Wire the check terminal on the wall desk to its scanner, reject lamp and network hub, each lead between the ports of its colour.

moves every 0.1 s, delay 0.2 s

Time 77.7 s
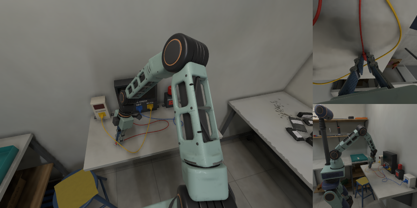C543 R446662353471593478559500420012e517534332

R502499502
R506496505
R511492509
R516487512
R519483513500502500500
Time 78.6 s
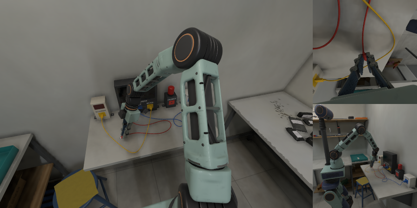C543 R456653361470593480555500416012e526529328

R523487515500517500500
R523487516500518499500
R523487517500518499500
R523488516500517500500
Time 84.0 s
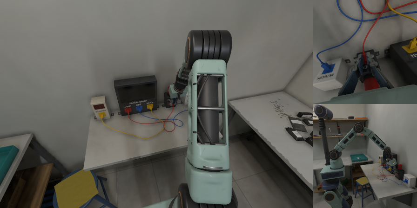C543 R527651420492593535403500475012e528529329

R500500498
hold
hold
R500500498499500500538
hold
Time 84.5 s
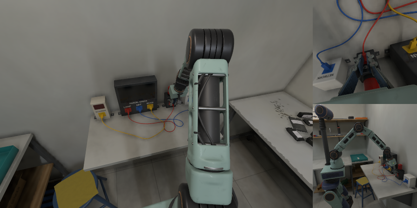C543 R527651419492593535403501475012e529528328

hold
hold
hold
hold
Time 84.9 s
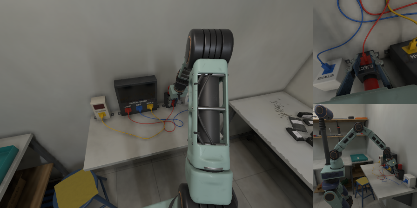C543 R527651419492593535403500475049e529528328

R501498499
R501494498
R501488494
R502482489
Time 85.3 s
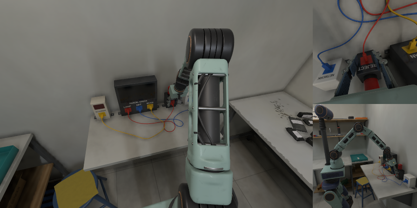C543 R527650418491593535403500475050e529528327

R505477481501500500500
R508476472
R509477465
R509479462
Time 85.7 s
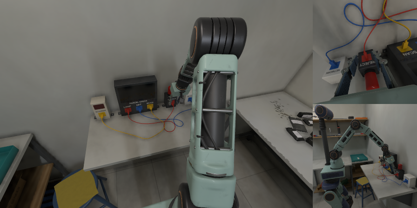C543 R529641410492593536403501476050e530519318

R508484467500500501500
R506489477
R504495487
hold
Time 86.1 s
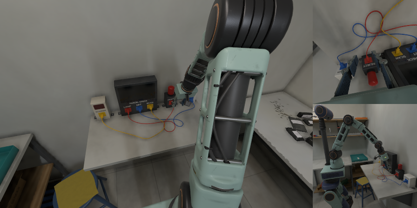C543 R533633397491592537403500476050e532511305

hold
R500500501
hold
hold
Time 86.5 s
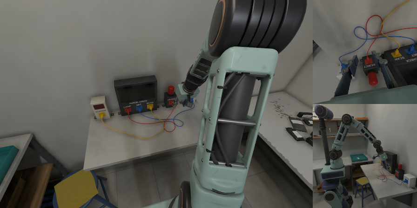C543 R533633395491593536403500476050e532510304

R500500500
hold
hold
hold
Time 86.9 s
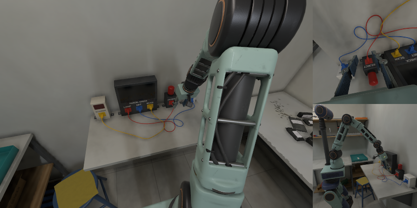C543 R533633395491593536403500476050e532510304

hold
hold
hold
hold
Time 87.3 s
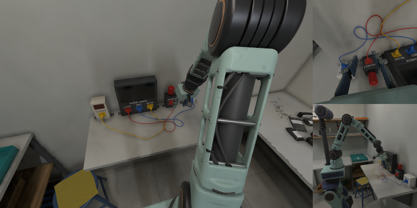C543 R533633395491593536403500476050e532510304

done
